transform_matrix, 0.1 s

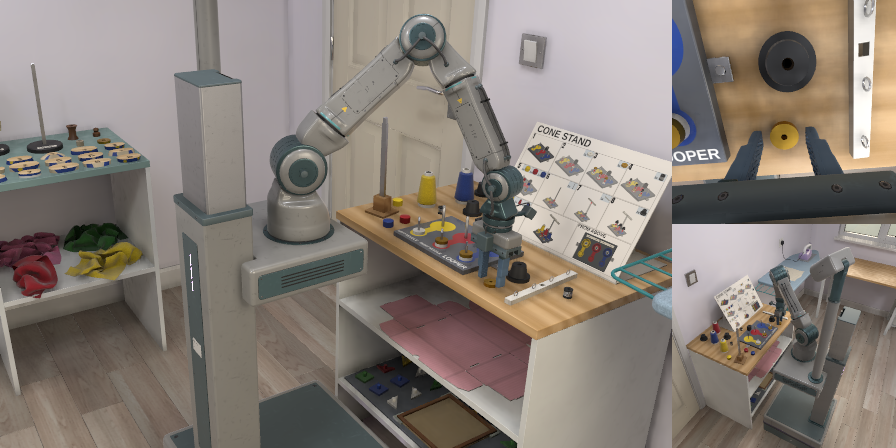R 387 -305 780, -1 0 -100, -1 -100 0, 46. Base. Camera -706 -1329 1524, 50 77 -39, 84 -54 1
matrix: 1.000 -0.006 -0.009 0.387 -0.006 -1.000 0.004 -0.305 -0.009 -0.004 -1.000 0.780; gripper: 0.046
base: 0.000 0.000 0.000

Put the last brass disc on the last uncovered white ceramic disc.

matrix: 1.000 -0.006 -0.001 0.387 -0.006 -1.000 0.006 -0.305 -0.001 -0.006 -1.000 0.774
